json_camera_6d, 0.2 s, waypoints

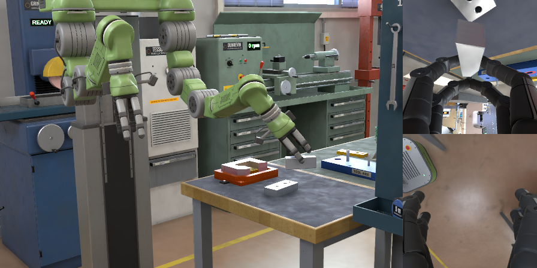R -185 -7 1351, 13 98 15, 26 11 -96, 126, tips 18 -74 147, 18 74 147, -18 74 147, -18 -74 147. L 308 61 1570, 63 75 20, -9 -18 98, 21, tips 18 19 146, 18 -18 147, -18 -4 141, -18 5 141. Base. Camera 476, -3 -98 -19
{"right": {"position": [-0.185, -0.007, 1.351], "rotation": [0.957, -0.162, 0.242, 0.261, 0.110, -0.959], "gripper": 0.126, "thumb": [0.018, -0.074, 0.147], "index": [0.018, 0.074, 0.147], "middle": [-0.018, 0.074, 0.147], "ring": [-0.018, -0.074, 0.147]}, "left": {"position": [0.308, 0.061, 1.570], "rotation": [-0.768, 0.640, 0.042, -0.094, -0.177, 0.980], "gripper": 0.021, "thumb": [0.018, 0.019, 0.146], "index": [0.018, -0.018, 0.147], "middle": [-0.018, -0.004, 0.141], "ring": [-0.018, 0.005, 0.141]}, "base": [0.000, 0.000, 0.000]}

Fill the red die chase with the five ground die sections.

{"right": {"position": [-0.186, -0.007, 1.351], "rotation": [0.957, -0.163, 0.242, 0.261, 0.108, -0.959], "gripper": 0.126, "thumb": [0.018, -0.074, 0.147], "index": [0.018, 0.074, 0.147], "middle": [-0.018, 0.074, 0.147], "ring": [-0.018, -0.074, 0.147]}, "left": {"position": [0.273, 0.051, 1.620], "rotation": [-0.736, 0.668, -0.109, -0.299, -0.177, 0.938], "gripper": 0.006, "thumb": [0.018, -0.017, 0.126], "index": [0.018, 0.029, 0.114], "middle": [-0.018, 0.027, 0.119], "ring": [-0.018, -0.026, 0.119]}, "base": [0.000, 0.000, 0.000]}
